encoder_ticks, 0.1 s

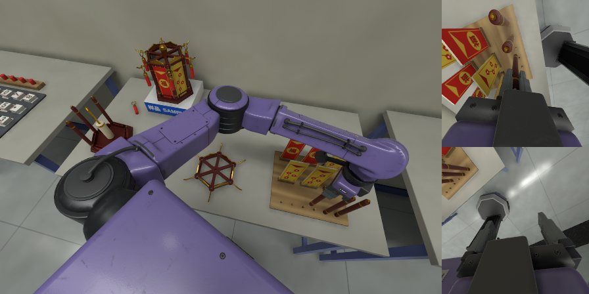R joints 135 100 75 125 -6 -162 102, 330 -421 353, 0 0 -100, 0 -100 0, 94. L joints 84 0 89 79 -61 -107 17, 450 -108 173, 0 0 -100, -99 11 0, 15. Torso joints 807. Base. Head 37 57. Camera 105 40 709, 43 33 -84, 61 -80 0
3582,3187,2899,3472,1984,201,3205,94,3009,2047,3065,2946,1349,832,2242,15,807,0,0,2048,2472,2700

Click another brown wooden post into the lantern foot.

3583,3188,2899,3474,1983,201,3205,94,3022,2178,3074,3084,1371,812,2258,0,808,0,0,2048,2472,2700
